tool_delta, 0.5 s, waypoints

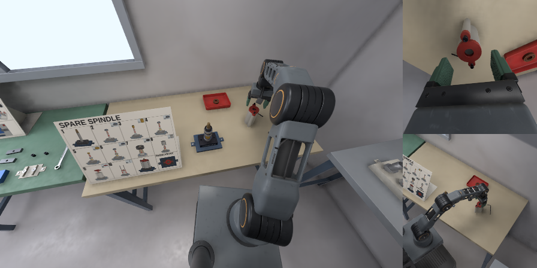R 293 486 551, 0 100 0, -98 0 22, 78. Base. Head 5 54. Camera 633, 0 81 58, 100 0 0

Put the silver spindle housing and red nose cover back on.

R501499562 B500500500
